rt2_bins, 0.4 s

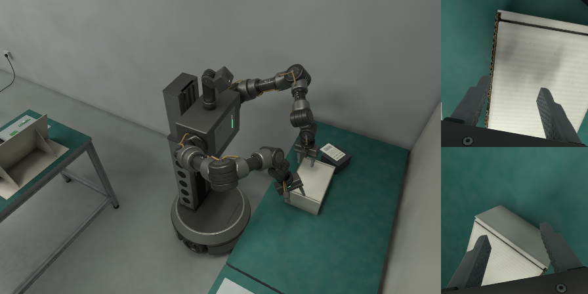R 580 -174 918, 42 18 -89, -71 -55 -44, 60. L 554 68 891, 10 1 -99, 99 -9 10, 57. Base. Camera 710 -1060 2097, -35 61 -71, 88 47 -3

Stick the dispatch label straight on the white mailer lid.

0 129 128 132 122 161 82 116 143 200 122 134 98 104 137 128 128 128
